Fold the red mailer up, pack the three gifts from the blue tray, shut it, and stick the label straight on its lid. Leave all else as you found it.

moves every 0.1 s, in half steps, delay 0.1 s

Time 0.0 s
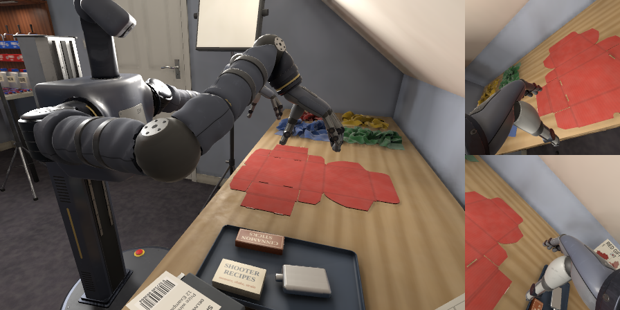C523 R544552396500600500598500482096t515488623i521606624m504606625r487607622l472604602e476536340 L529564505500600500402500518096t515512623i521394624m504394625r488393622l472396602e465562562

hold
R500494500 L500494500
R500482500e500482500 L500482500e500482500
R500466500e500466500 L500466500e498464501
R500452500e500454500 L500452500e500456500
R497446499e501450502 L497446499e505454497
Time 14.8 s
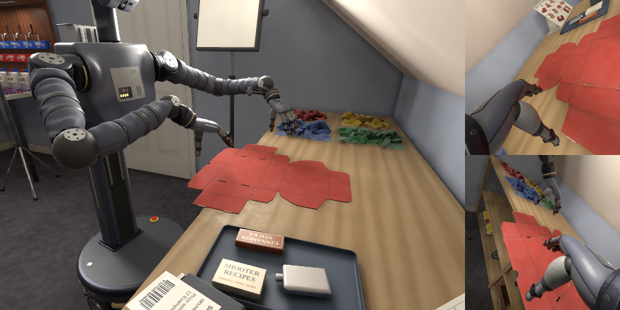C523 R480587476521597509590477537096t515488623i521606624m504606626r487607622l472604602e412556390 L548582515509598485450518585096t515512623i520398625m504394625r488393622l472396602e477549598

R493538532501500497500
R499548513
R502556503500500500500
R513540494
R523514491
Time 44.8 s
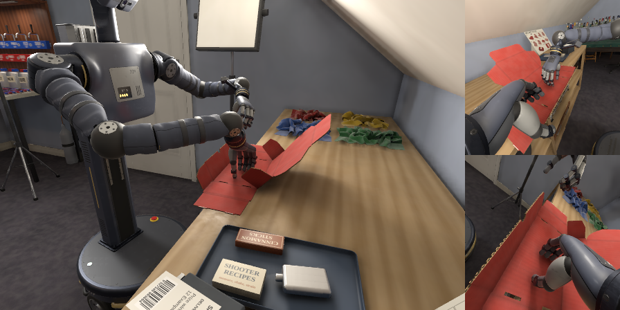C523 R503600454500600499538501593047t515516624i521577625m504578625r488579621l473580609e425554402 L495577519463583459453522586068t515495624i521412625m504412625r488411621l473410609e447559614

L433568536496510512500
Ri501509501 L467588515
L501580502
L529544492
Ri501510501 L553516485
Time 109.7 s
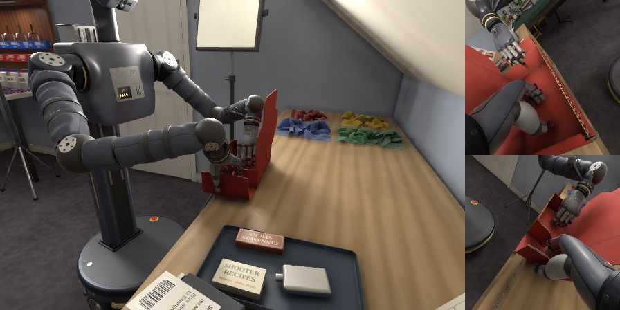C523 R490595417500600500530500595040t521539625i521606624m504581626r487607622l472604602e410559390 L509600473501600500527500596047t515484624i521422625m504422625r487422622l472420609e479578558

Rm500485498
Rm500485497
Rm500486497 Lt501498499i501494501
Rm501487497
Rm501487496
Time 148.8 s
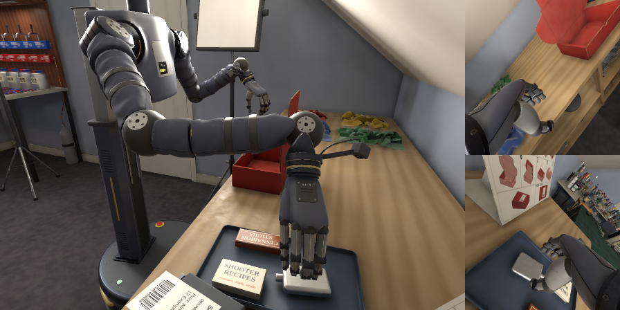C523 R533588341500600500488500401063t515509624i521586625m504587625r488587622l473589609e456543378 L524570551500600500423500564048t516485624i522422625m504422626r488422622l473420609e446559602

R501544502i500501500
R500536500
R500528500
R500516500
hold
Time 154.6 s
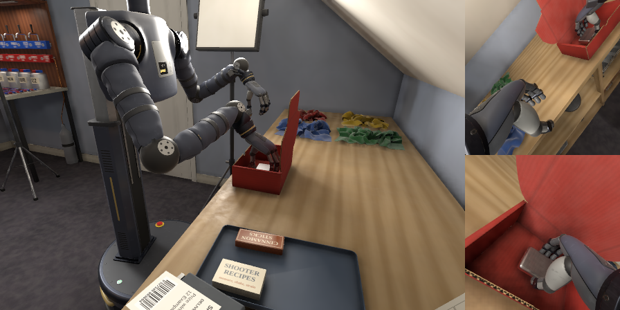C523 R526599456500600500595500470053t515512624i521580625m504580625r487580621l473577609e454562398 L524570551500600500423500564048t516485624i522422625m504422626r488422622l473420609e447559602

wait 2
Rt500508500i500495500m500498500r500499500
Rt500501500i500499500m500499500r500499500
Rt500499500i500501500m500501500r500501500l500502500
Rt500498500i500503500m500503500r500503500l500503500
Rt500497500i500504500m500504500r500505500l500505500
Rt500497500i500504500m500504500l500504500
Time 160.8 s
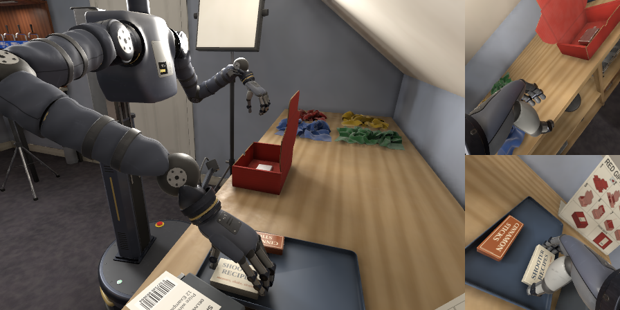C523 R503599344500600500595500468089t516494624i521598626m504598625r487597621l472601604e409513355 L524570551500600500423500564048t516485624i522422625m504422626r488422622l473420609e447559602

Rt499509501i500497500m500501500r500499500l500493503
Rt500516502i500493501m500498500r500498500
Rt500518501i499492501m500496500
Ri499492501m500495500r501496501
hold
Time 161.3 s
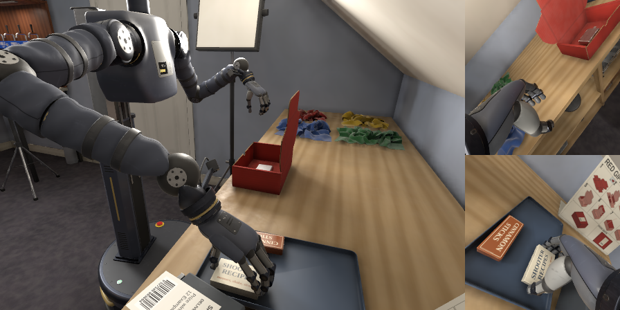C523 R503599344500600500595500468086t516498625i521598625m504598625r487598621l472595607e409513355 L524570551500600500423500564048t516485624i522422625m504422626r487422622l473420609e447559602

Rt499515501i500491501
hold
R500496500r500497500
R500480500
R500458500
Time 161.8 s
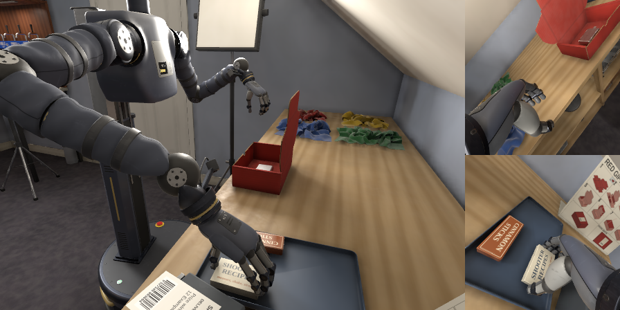C523 R503598344500600500595500468086t516497624i521597625m504598625r487598621l472595607e408512355 L524570551500600500423500564048t516485624i522422625m504422626r488422622l473420609e447559602

R500432500
R498422501
R498444501
hold
hold
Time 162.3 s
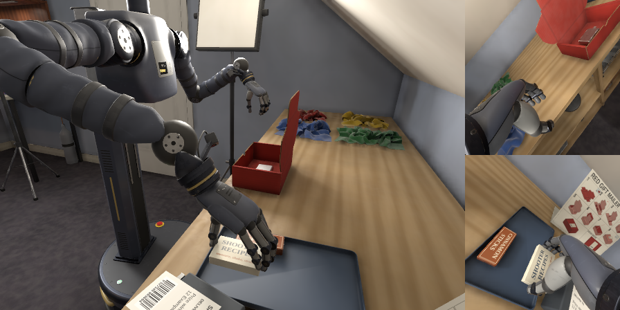C523 R503583344500600500595500468086t516497624i521597625m504598625r487598621l472595607e407501354 L524570551500600500423500564048t516485624i522422625m504422626r488422622l473420609e447559602

hold
hold
R497480553500476500500
R496462604500450500500
R496456629498440501500
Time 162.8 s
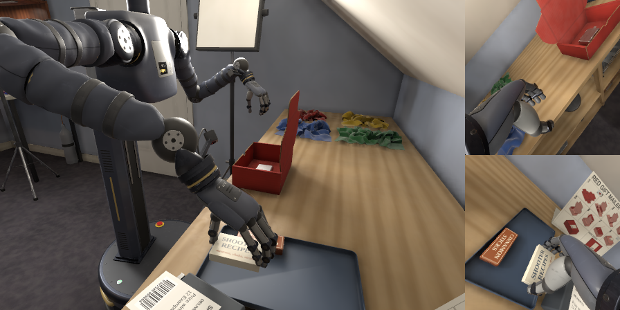C523 R503581351500600500598500480086t516497624i521597625m504598625r487598621l472595607e406497354 L524570551500600500423500564048t516485624i522422625m504422626r488422622l473420609e447559602

R499460629500440500500
R504470626500442500500
R512480623502444499500
R518488621503444501500
R520492622501444502500e541602506
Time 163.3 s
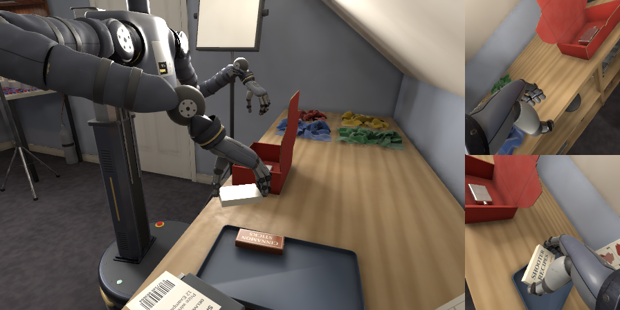C523 R504573384500600500595500532086t516497624i521597625m504598625r487598621l472595607e408506354 L524570551500600500423500564048t516485624i522422625m504422626r488422622l473420609e447559602

R523494622500444500500e556608515
R524494620500444500500
R523496618503448501500
R523496618502450499500
R523498615500456500500
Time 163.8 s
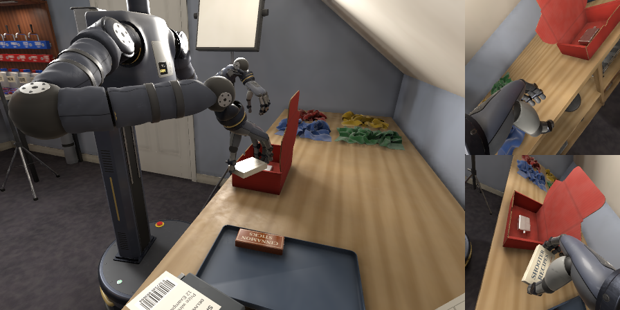C523 R509572416500600500568500574086t516497624i521597625m504598625r487598621l472595607e427532361 L524570551500600500423500564048t516485624i522422625m504422626r488422622l473420609e447559602

R524500612500460500500
R533508616500464500500
R541518617502470499500
R546532602502476499500
R543542580500482500500
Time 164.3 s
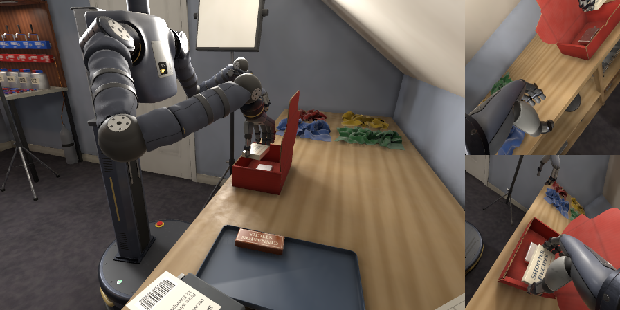C523 R518575447500600500539500592086t516497624i521597625m504598625r487598621l472595607e452545378 L524570551500600500423500564048t516485624i522422625m504422626r488422622l473420609e447559602

R530552547
R517558522
R507558507
R504552502
R503536501
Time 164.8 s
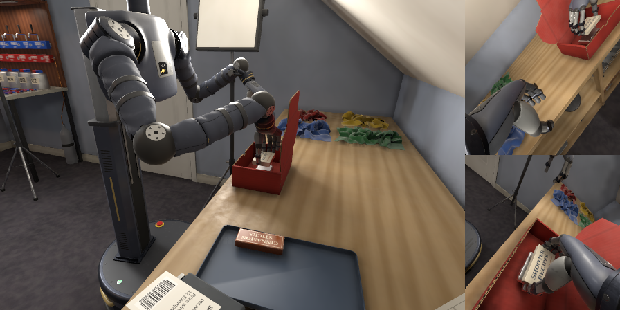C523 R524589456499600500534500594086t516497624i521597625m504598625r487598621l472595607e456551386 L524570551500600500423500564048t516485624i522422625m504422626r487422622l473420609e447559602

R500522500
R499514498
R499508498
R500504500
hold
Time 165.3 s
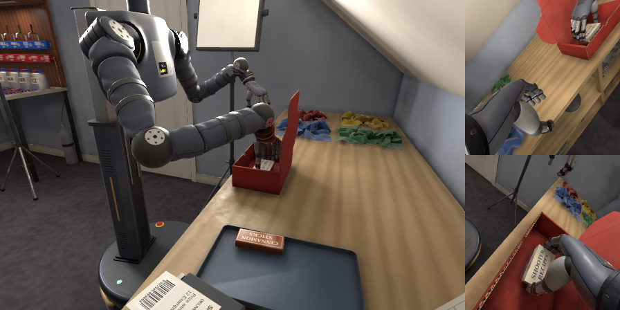C523 R524594456500600500534500594086t516497624i521597625m504598625r487598621l472595607e455553386 L524570551500600500423500564048t516485624i522422625m504422626r488422622l473420609e447559602

hold
R500498500
Rt499511501i500494501m500497500l500499501
Rt500504500i500498500m500499500r500499500l500500501
Rt500499500i500501500m500501500r500501500l500501500
Rt500498500i500502500m500502500r500503500l500502499
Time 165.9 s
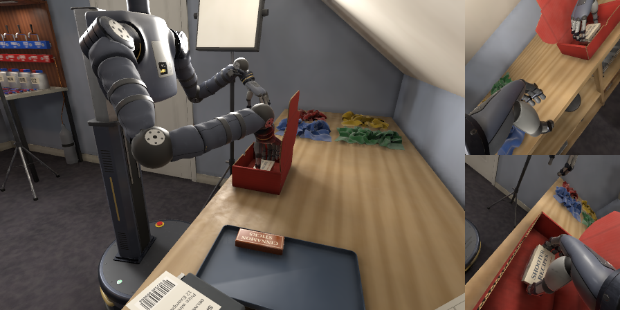C523 R524594456500600500534500594088t516496624i521598625m504599625r487598621l472594608e455553387 L524570551500600500423500564048t516485624i522422625m504422626r487422622l473420609e447559602

Rt500497500i500504500m500504500r500504500l500504498
Rt500497500i500504500m500505500r500505500l500505498
Rt500496500i500504500r500504500l500508496
Rl499509495
Rl499506497
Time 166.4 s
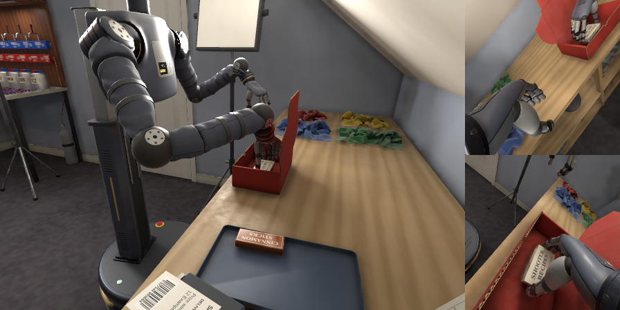C523 R524594456500600500534500594096t515490624i521604625m504604625r487605621l473601604e455553386 L524570551500600500423500564048t516485624i522422625m504422626r488422622l473420609e447559602

Rl499503499
hold
Rr501500500
hold
hold
R498466501t500493497i500508496m500507497r500507498l500506496
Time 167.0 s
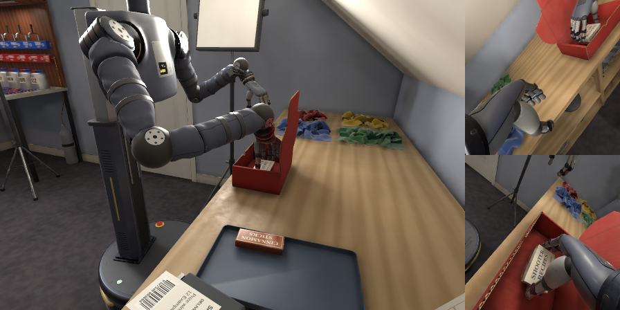C523 R524594456500600500534500594096t516490624i521603625m504604625r488605621l472604603e455553386 L524570551500600500423500564048t516485624i522422625m504422626r487422622l473420609e447559602

R493430497t500491496i500510495m500509497r500508497l500507495
R479406476500506500500i500509496r500507497
R460408452500516500500
R454434425500528500500t501498499i500504497
R452470405501538502500i500504497
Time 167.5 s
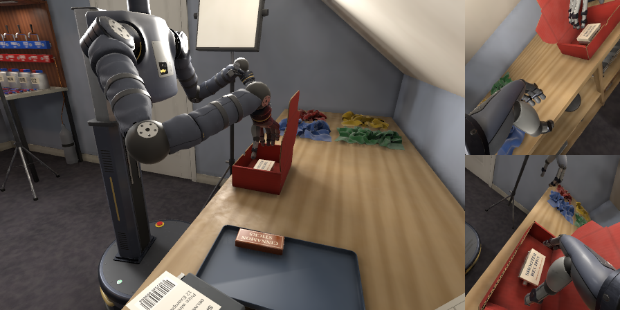C523 R519575449501600500541500591096t516482620i521608623m504613622r488613618l472610598e449545376 L524570551500600500423500564048t516485624i522422625m504422626r487422622l473420609e447559602

R452492387501548502500t500500499
R455498378500556500500t499500500
R460498375500558500500
R467498374501560502500t499500500
R481500373499562503500
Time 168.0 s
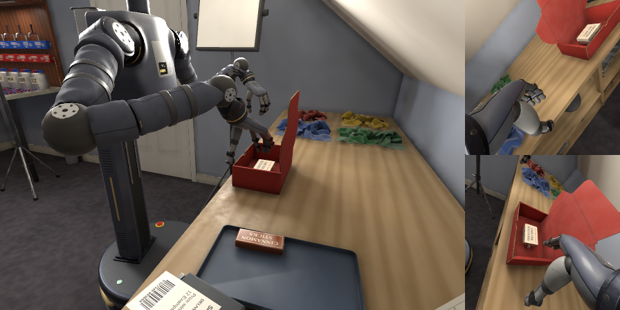C523 R507572418501600501579499562096t515481620i521608623m504613622r488613618l472610598e419528359 L524570551500600500423500564048t516485624i522422625m504422626r487422622l473420609e447559602

R495502372498564501500
R512504368498566501500
R524504365500568500500
R530506370500566500500
R530508385498560501500
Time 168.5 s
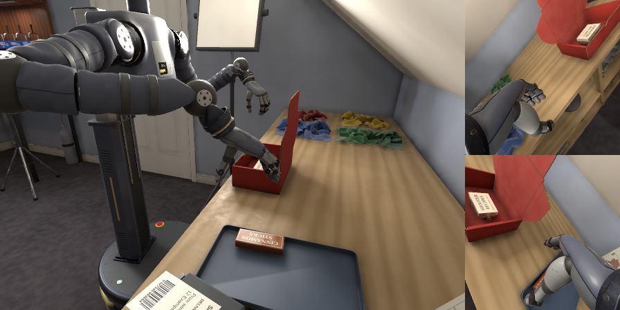C523 R510573380500600501600500500096t515482620i521608623m504613622r488613618l472610598e410513355 L524570551500600500423500564048t516485624i522422625m504422626r488422622l473420609e447559602

R524510415498546501500e511518502
R518512444497530499500
R510516472497516499500
R504518492
R500512500500500500500
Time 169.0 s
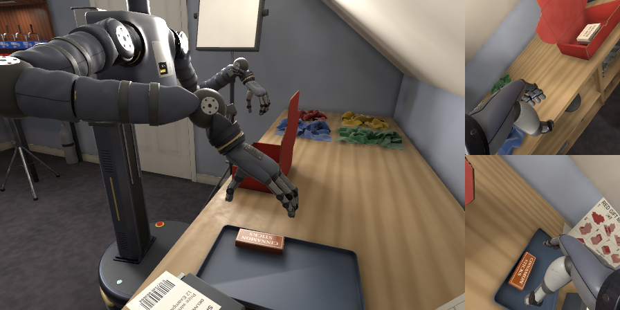C523 R514576366500600500597500475096t515482620i521608623m504613622r488613618l472611598e412517355 L524570551500600500423500564048t516485624i522422625m504422626r487422622l473420609e447559602

hold
hold
hold
R502530506t500501500i500503498m500499500r500499501l500499501
R503558512i500503498
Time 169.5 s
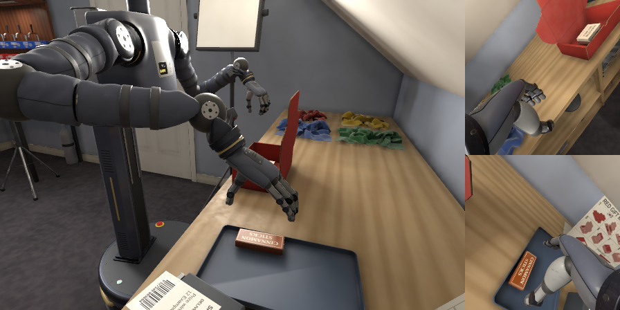C523 R514579367500600500597500475096t515482620i521608623m504613622r488613618l472610598e412518356 L524570551500600500423500564048t516485624i522422625m504422626r488422622l473420609e447559602

R503568512i500503498
R503560508t500500501
R501550504
R501542502
R500536500
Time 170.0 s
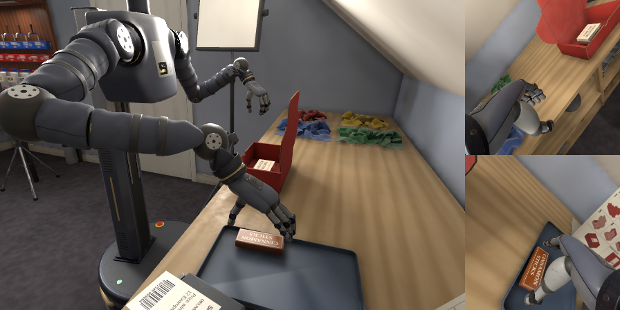C523 R515594369500600500597500475096t515482620i520607624m504612622r488612619l472610599e414528359 L524570551500600500423500564048t516485624i522422625m504422626r488422622l473420609e447559602

R500530500
R499518498
Ri501504497
Ri501505497
Ri501505497
Rt500504502i500495502m500496502r500495503l500496503
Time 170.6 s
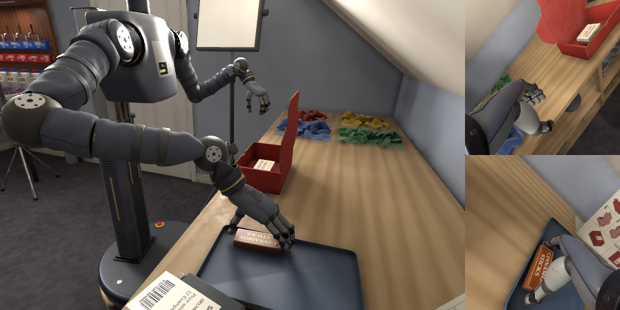C523 R514599369500600500597500475096t515482621i521608623m504612622r488612619l472610599e414530360 L524570551500600500423500564048t516485624i522422625m504422626r488422622l473420609e447559602

Rt500506503i500493502m500495503r500494503
Rt500507503m500495503r500494502l500495503
Rt500502501i500501500m500495502r500494500l500495503
Ri500502499m500494500
Ri500503499r500495500l500499501
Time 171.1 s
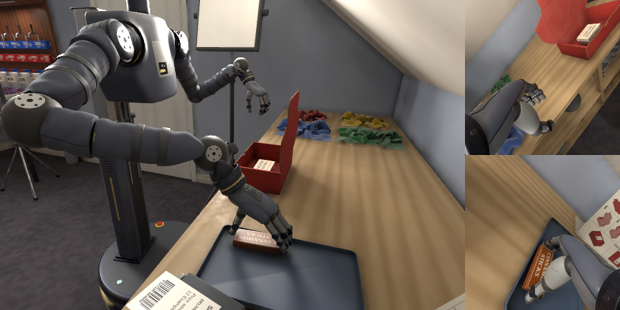C523 R514599369500600500597500475096t515485622i521606624m504604626r488604621l472603603e414530360 L524570551500600500423500564048t516485624i522422625m504422626r487422622l473420609e447559602

Rm500496499r500500501
Rt500509503i500499501m500500501r500498501l500498501
Rt500515504i500495502m500499501
Rt500519505i500492502m500497501r500499500
Rt500516504m501495501r500498500
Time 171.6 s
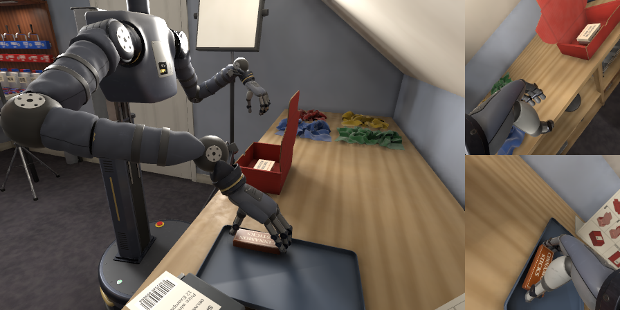C523 R514598369500600500597500475096t515487623i521606624m503604625r488604622l472600604e414530360 L524570551500600500423500564048t516485624i522422625m504422626r487422622l473420609e447559602

Rr500497501
Rt499515504i500495502m501494501r500496501
hold
Rr500497501
R500498500
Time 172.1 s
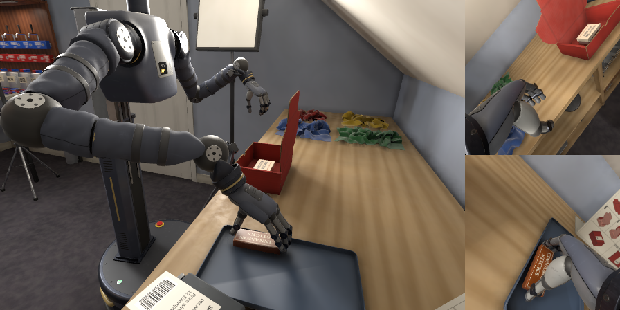C523 R514598369500600500597500475096t515487623i521606624m504604626r488604622l472600604e414530360 L524570551500600500423500564048t516485624i522422625m504422626r487422622l473420609e447559602

R500482500
R500460500
R500432500
R500420500
R500444500
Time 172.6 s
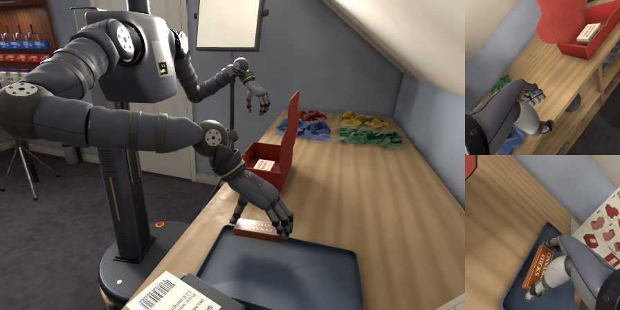C523 R514586369500600500597500475096t515487623i521606624m504604626r488604622l472600604e413523357 L524570551500600500423500564048t516485624i522422625m504422626r488422622l473420609e447559602

R500480500
hold
hold
R482482537500476500500
R463462576500454500500
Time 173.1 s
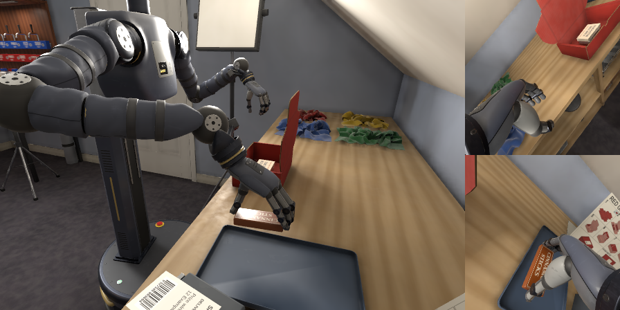C523 R513582371500600500598500482096t515487623i521606624m504604626r488604622l472600604e412520356 L524570551500600500423500564048t516485624i522422625m504422626r488422622l473420609e447559602

R458456594500444500500
R465462597500442500500
R481472596500440500500
R493480597501440502500
R507486602501438502500
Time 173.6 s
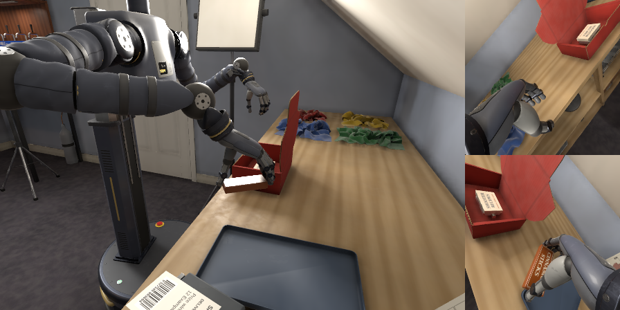C523 R506573396500600499594500534096t515487623i521606624m504604626r488604622l472600604e411515355 L524570551500600500423500564048t516485624i522422625m504422626r488422622l473420609e447559602

R516490605501436502500
R521494609502434499500
R523496611502436499500
R523496611500442500500
R524498612500450500500t499514503m500495500r501497501
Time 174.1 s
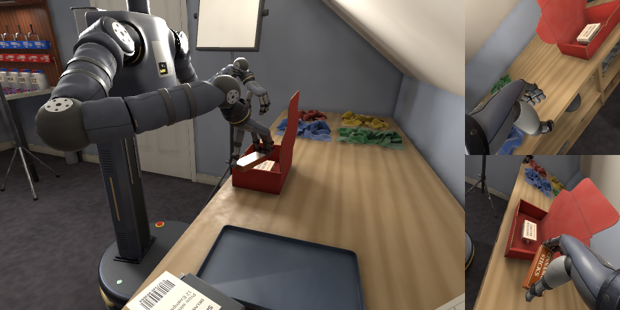C523 R511572425500600500560500580096t515487623i521606624m504604626r488604622l472600604e432536364 L524570551500600500423500564048t516485624i522422625m504422626r488422622l473420609e447559602

R533508616500458500500
R542518614500466500500
R546526602500474500500
R543534580502482499500
R528540548502492499500
